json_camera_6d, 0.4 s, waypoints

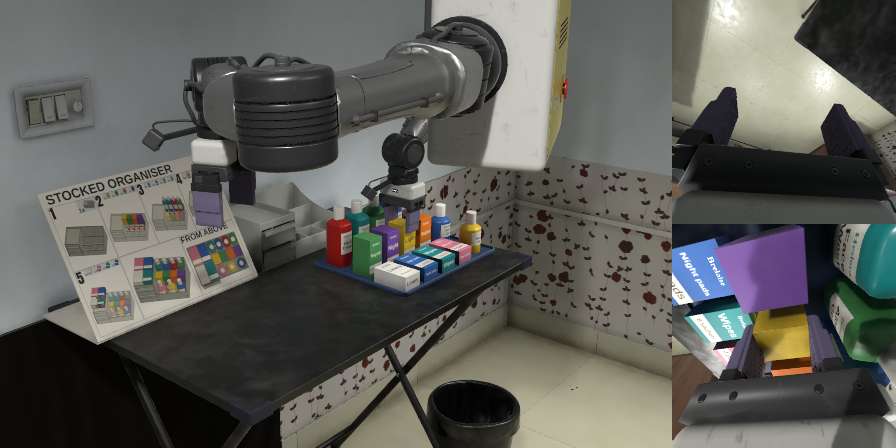R 152 -1 1911, 1 94 33, -75 -21 63, 49. L -155 -25 1168, 1 94 33, 32 -31 89, 94. Base. Camera 1467, -1 -94 -33
{"right": {"position": [0.152, -0.001, 1.911], "rotation": [-0.667, 0.248, -0.703, -0.745, -0.214, 0.632], "gripper": 0.049}, "left": {"position": [-0.155, -0.025, 1.168], "rotation": [-0.946, -0.099, 0.308, 0.324, -0.312, 0.893], "gripper": 0.094}, "base": [0.000, 0.000, 0.000]}

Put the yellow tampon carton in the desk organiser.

{"right": {"position": [0.144, -0.045, 1.899], "rotation": [-0.667, 0.247, -0.703, -0.745, -0.214, 0.631], "gripper": 0.039}, "left": {"position": [-0.155, -0.025, 1.168], "rotation": [-0.946, -0.099, 0.308, 0.324, -0.312, 0.893], "gripper": 0.094}, "base": [0.000, 0.000, 0.000]}
